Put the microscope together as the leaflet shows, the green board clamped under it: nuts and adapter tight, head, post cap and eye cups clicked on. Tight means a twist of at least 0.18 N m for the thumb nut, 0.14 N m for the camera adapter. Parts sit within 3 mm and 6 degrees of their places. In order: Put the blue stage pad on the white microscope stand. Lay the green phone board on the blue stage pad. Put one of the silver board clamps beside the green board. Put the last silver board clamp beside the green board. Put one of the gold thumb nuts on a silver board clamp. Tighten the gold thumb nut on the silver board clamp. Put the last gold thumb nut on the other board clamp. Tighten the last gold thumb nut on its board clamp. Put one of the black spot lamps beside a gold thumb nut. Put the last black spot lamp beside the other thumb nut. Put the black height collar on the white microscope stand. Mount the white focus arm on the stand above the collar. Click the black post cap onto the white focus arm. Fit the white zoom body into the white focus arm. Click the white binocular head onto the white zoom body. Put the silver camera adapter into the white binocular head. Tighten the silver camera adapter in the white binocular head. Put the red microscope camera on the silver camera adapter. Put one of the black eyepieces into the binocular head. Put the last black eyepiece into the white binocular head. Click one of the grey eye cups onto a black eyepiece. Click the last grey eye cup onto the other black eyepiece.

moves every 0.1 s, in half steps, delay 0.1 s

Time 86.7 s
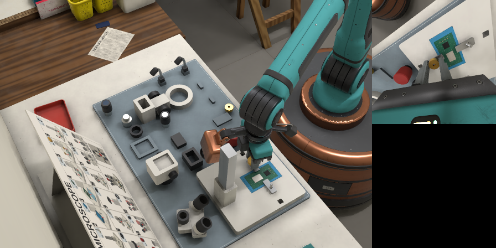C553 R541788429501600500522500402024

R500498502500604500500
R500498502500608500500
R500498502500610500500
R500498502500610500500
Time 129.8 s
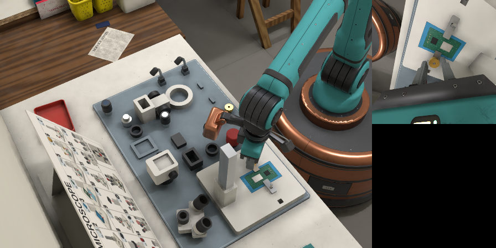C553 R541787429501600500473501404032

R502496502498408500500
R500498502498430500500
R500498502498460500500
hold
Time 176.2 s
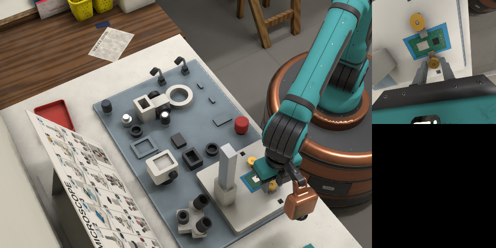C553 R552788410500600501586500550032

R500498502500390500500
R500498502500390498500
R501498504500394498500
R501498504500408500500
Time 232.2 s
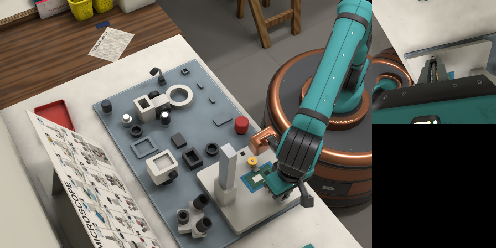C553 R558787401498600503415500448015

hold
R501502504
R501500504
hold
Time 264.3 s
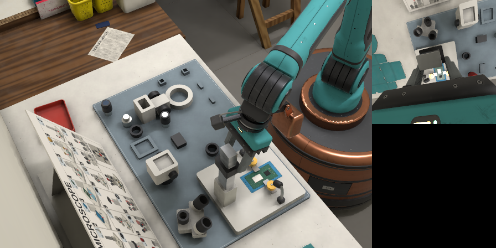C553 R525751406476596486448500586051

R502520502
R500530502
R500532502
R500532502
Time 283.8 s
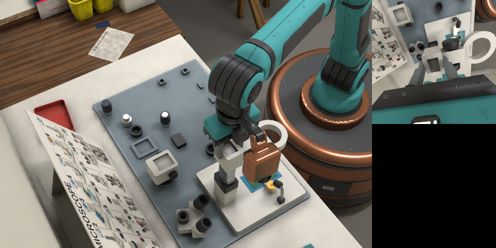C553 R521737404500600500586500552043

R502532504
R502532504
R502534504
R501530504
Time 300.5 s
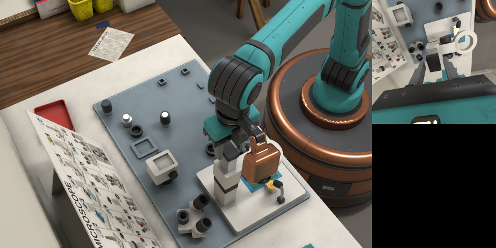C553 R521737404500600501586500552044

hold
R500486502
R499472504500500500504
R491460511
R483456522498500500504
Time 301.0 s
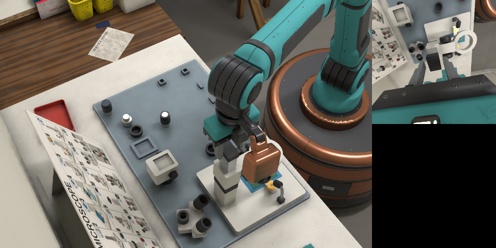C553 R521736404500600501586500552045

R469470542
R455484560500500500504
R443498576
R436504583500500500505
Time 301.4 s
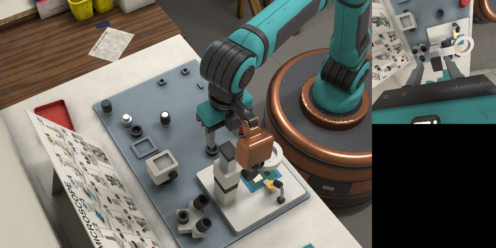C553 R516731410500600500586500552053

R433508587
R432512585500500500507
R426526568
R423540544500500502508
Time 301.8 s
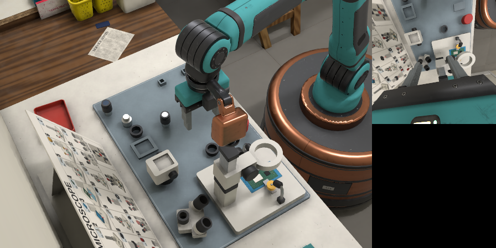C553 R505732424500600500586500552065

R421558512
R426568489500500502507
R434574474
R441576467500500500503
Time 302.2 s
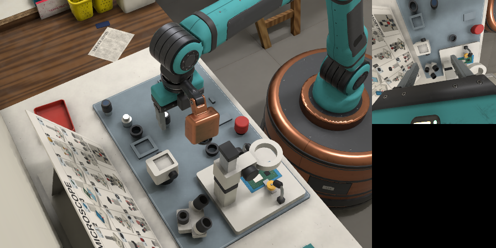C553 R491741428500600500586500552080

R454574472
R465572478
R480566488
R493560495
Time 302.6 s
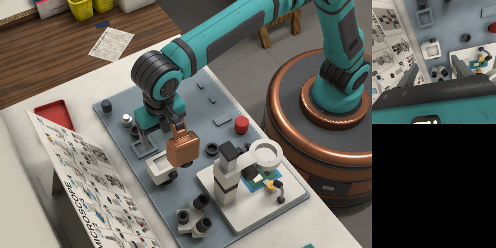C553 R482755423500600500586500552083

R500552500
R502546502
R502544502
R502546500
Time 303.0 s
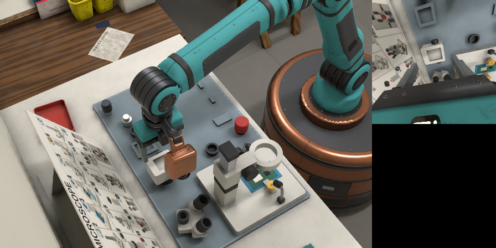C553 R481765422500600500586500552083

R502540500
R502530500
R502516502
hold
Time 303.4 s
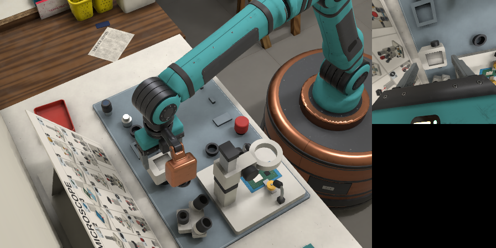C553 R481773422500600500586500552083

hold
hold
R500506502
R500518502500500500503
R498530500
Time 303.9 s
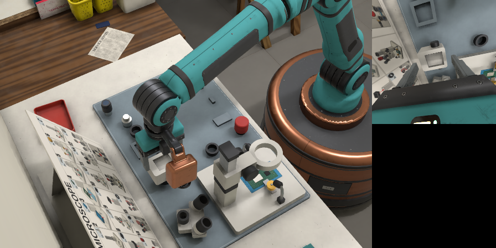C553 R481774422500600500586500552083

R498534500500500500495
R498532500
R498528502
hold
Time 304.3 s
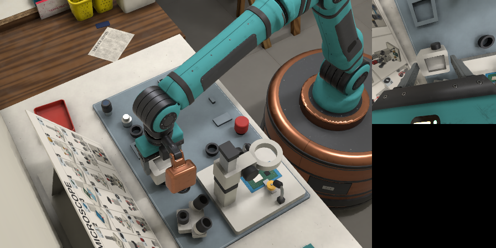C553 R481780421500600500586500552079

hold
R500498502
hold
hold
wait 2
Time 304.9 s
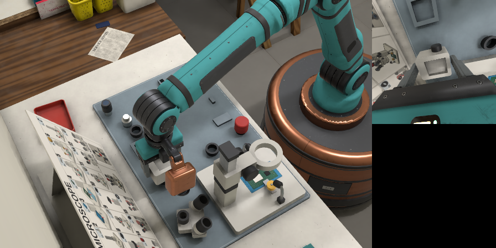C553 R480783422500600500586500552079

R500496502500500500460
R500496502500500500460
R500498502500500500460
R500498502500500500490
R500498502500500500490
R502498502500500500490
hold
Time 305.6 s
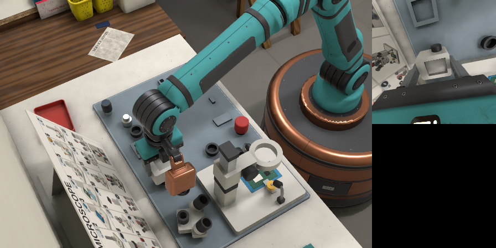C553 R480782422500600500586500552070

hold
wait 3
R500484502
R498468500
R498446500
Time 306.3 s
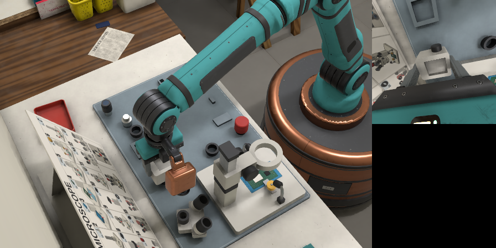C553 R480782422500600500586500552070

R502430500
R504420503
R503416510
R503410526
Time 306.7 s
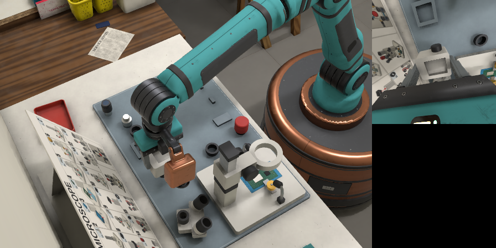C553 R480771421500600500586500552070

R505404540
R510398547
R518396546
R532406544
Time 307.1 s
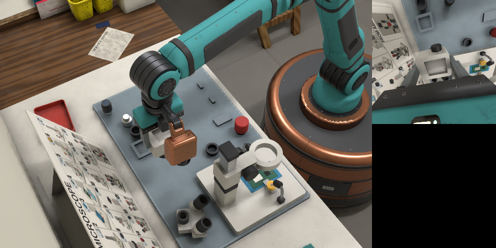C553 R481755428500600500586500552070

R546414545
R566430546
R582448546
R596468540
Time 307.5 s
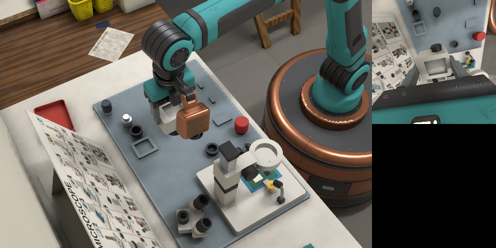C553 R490742435500600500586500552070

R601482535
R603488535
R602490537
R603488531
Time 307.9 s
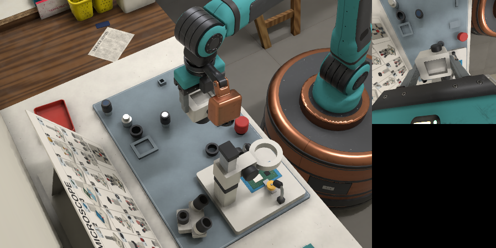C553 R507740442500600500586500552070

R601488519
R598490497500500500500
R594490476
R580492451
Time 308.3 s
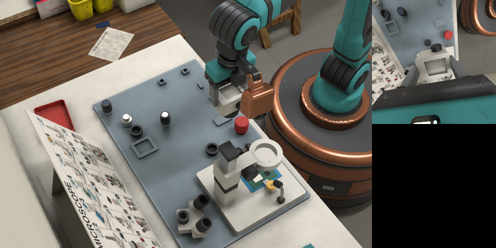C553 R524739444499600500586500552070

R568494435
R557498424
R552498421498500500500
R549498423
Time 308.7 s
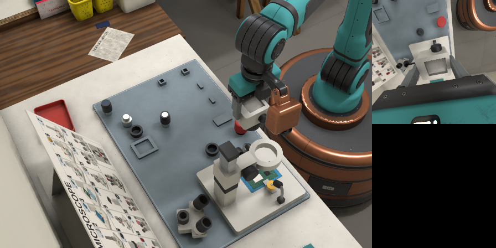C553 R536739433499600501586500552070

R544498432
R535508445
R525516460
R515524478
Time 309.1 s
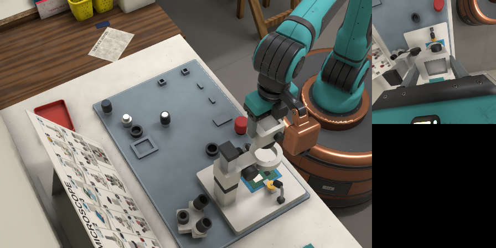C553 R544740421499600500586501552070

R507522493
R504518501
R501514504
R500508502
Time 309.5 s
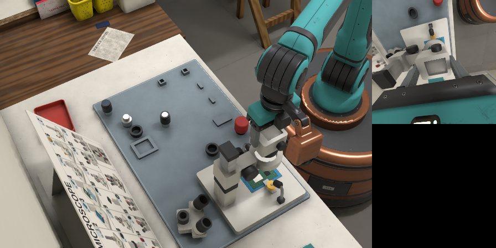C553 R545745419499600500586501552070

hold
hold
hold
R501498504
R501504504
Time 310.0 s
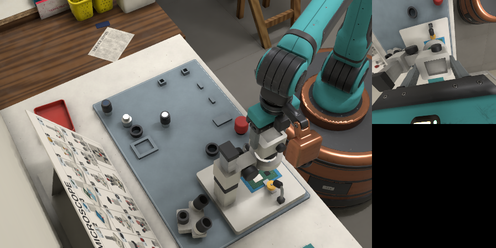C553 R545747419499600500586501552070

R500510502
R500510502
R498510502
R499506504
